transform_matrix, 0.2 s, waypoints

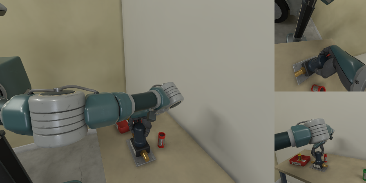R 566 -159 111, -1 0 -100, -72 69 0, 41, tips 12 19 124, 22 75 126, 4 76 126, -13 68 121, -28 70 110. Base. Camera 455 -589 535, 21 86 -46, 97 -24 -1
matrix: -0.691 -0.723 -0.010 0.566 -0.723 0.691 -0.004 -0.159 0.010 0.004 -1.000 0.111; gripper: 0.041; thumb: 0.012 0.019 0.124; index: 0.022 0.075 0.126; middle: 0.004 0.076 0.126; ring: -0.013 0.068 0.121; little: -0.028 0.070 0.110
base: 0.000 0.000 0.000

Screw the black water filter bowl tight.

matrix: -0.785 -0.620 -0.011 0.566 -0.620 0.785 -0.002 -0.158 0.010 0.006 -1.000 0.111; gripper: 0.026; thumb: 0.023 0.059 0.109; index: 0.020 0.050 0.119; middle: 0.004 0.060 0.121
base: 0.000 0.000 0.001
